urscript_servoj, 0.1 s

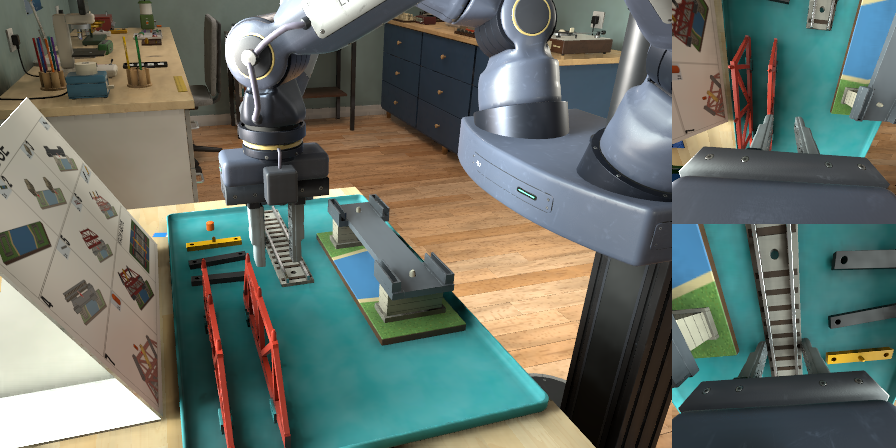R joints 6 63 10 91 -51 38 -47, 504 -152 17, 0 0 -100, 100 0 0, 49. L joints 4 55 19 79 -42 59 -57, 561 135 143, 0 -1 -100, -100 0 0, 30. Torso joints 541. Base. Camera 666 700 444, -27 -87 -42, -96 29 1
servoj([0.1052, 1.0973, 0.1772, 1.5796, -0.8957, 0.6715, -0.8199]) # right
rq_move(141) # right
servoj([0.0632, 0.9598, 0.3274, 1.3710, -0.7299, 1.0279, -0.9890]) # left
rq_move(185) # left
set_torso([0.541])
set_base([0.000, 0.000, 0.0000])

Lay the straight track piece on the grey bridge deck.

servoj([0.1050, 1.0971, 0.1780, 1.5788, -0.8945, 0.6736, -0.8206]) # right
rq_move(164) # right
servoj([0.0863, 1.0011, 0.3257, 1.2728, -0.7265, 1.0594, -1.0552]) # left
